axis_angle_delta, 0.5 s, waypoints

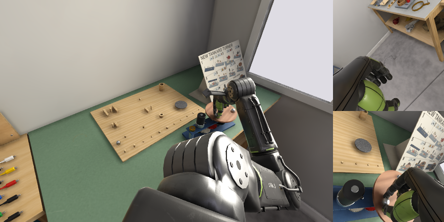R 28 -666 121, 0 -1 -100, 36 -93 1, 4, tips 9 31 123, 17 55 125, 6 45 63, -11 43 56, -22 42 51. L 222 533 284, 1 1 -100, -71 -71 -1, 41, tips 15 -19 124, 21 -75 125, 4 -75 125, -13 -75 121, -28 -76 109. Base. Head -70 40. Camera 48 -80 592, 26 -72 -64, -94 -34 0

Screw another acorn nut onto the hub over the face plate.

right position: -0.1 0.0 0.0; rotation: 0.04 0.04 1.00 8.1; gripper: 0.0; thumb: 1.7 3.6 -1.7; index: 0.7 -3.3 -1.9; middle: 0.0 0.0 0.0; ring: 0.0 0.0 0.0; little: 0.1 0.0 0.1
left position: 0.0 0.0 0.0; gripper: 4.0; thumb: 0.0 0.0 0.0; index: 0.0 0.0 0.0; ring: 0.0 0.0 0.0; little: 0.0 0.0 0.0
base: 0.0 0.0 0.0
